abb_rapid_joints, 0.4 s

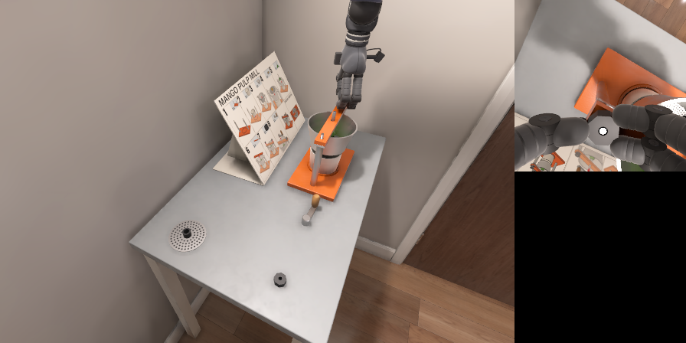R joints 117 37 -122 76 -80 24 -16, 907 -396 199, 1 0 -100, -78 63 -1, 19, tips 0 -21 157, 15 20 160, -15 20 160. Torso joints 560. Base. Camera 453 280 618, 59 -44 -68, -60 -80 -1
MoveAbsJ [117.2,36.8,-122.5,75.5,-80.2,24.0,-16.1], vmax, fine, tool0;
g_MoveTo 18.6;
Set_thumb [0.0,-21.1,157.4];
Set_index [15.2,19.7,159.9];
Set_middle [-15.2,20.2,160.1];
Set_torso [560.5];
Set_base [0.0,0.0,0.0];

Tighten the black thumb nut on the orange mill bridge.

MoveAbsJ [114.8,37.8,-117.7,74.7,-83.2,21.4,27.4], vmax, fine, tool0;
g_MoveTo 3.8;
Set_thumb [0.0,-18.6,155.9];
Set_index [15.2,14.2,157.5];
Set_middle [-15.2,14.1,157.1];
Set_torso [562.2];
Set_base [0.1,0.0,0.0];
